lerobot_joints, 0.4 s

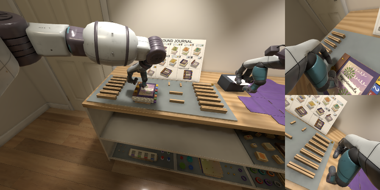R joints 147 70 -100 114 -106 69 -132, 742 -352 149, 0 0 -100, 100 0 0, 16, tips 24 33 134, 26 84 135, 9 54 93. L joints 141 32 -105 101 74 -105 132, 788 145 70, 1 -1 -100, -39 -92 1, 13, tips 24 -35 133, 26 -81 135, 9 -54 93. Torso joints 271. Base. Camera 266 16 413, 78 15 -61, 18 -98 0
{"right_j1.pos": 146.9, "right_j2.pos": 70.4, "right_j3.pos": -99.8, "right_j4.pos": 114.2, "right_j5.pos": -106.4, "right_j6.pos": 69.5, "right_j7.pos": -132.4, "right_grip.pos": 13, "right_thumb_x.pos": 24.4, "right_thumb_y.pos": 33.0, "right_thumb_z.pos": 133.6, "right_index_x.pos": 25.8, "right_index_y.pos": 84.0, "right_index_z.pos": 135.4, "right_middle_x.pos": 8.6, "right_middle_y.pos": 54.4, "right_middle_z.pos": 93.1, "left_j1.pos": 141.4, "left_j2.pos": 32.1, "left_j3.pos": -105.2, "left_j4.pos": 100.9, "left_j5.pos": 74.1, "left_j6.pos": -105.4, "left_j7.pos": 132.1, "left_grip.pos": 11, "left_thumb_x.pos": 24.0, "left_thumb_y.pos": -34.8, "left_thumb_z.pos": 133.1, "left_index_x.pos": 25.8, "left_index_y.pos": -81.2, "left_index_z.pos": 135.1, "left_middle_x.pos": 8.9, "left_middle_y.pos": -54.3, "left_middle_z.pos": 92.5, "t1.pos": 271.3, "forward.pos": 0.0, "left.pos": 0.0, "turn_left.pos": 0.0}

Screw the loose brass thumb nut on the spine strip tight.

{"right_j1.pos": 147.1, "right_j2.pos": 70.5, "right_j3.pos": -99.7, "right_j4.pos": 114.3, "right_j5.pos": -106.3, "right_j6.pos": 69.5, "right_j7.pos": -132.5, "right_grip.pos": 13, "right_thumb_x.pos": 24.3, "right_thumb_y.pos": 33.1, "right_thumb_z.pos": 133.2, "right_index_x.pos": 25.9, "right_index_y.pos": 84.0, "right_index_z.pos": 135.5, "right_middle_x.pos": 8.6, "right_middle_y.pos": 54.4, "right_middle_z.pos": 93.2, "left_j1.pos": 147.3, "left_j2.pos": 23.2, "left_j3.pos": -117.3, "left_j4.pos": 89.5, "left_j5.pos": 94.9, "left_j6.pos": -106.6, "left_j7.pos": 155.6, "left_grip.pos": 11, "left_thumb_x.pos": 24.0, "left_thumb_y.pos": -34.7, "left_thumb_z.pos": 133.0, "left_index_x.pos": 25.8, "left_index_y.pos": -81.8, "left_index_z.pos": 135.1, "left_middle_x.pos": 8.9, "left_middle_y.pos": -54.3, "left_middle_z.pos": 92.7, "t1.pos": 269.6, "forward.pos": 0.1, "left.pos": -0.1, "turn_left.pos": 0.0}
